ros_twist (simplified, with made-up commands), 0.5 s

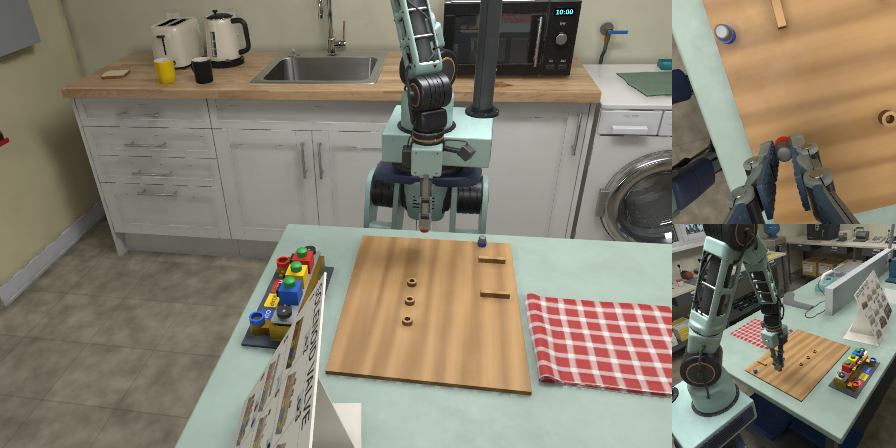R 342 38 94, 0 0 -100, 100 7 0, 15. Base. Camera 1386 148 709, -82 -25 -51, -26 96 -5

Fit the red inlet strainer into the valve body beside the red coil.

twist: {linear: {x: 0.126, y: -0.250, z: 0.044}, angular: {x: 0.00, y: 0.00, z: 0.00}}
gripper: {position: 0.000}
cmd_vel: {linear: {x: 0.000, y: 0.000}, angular: {z: 0.000}}
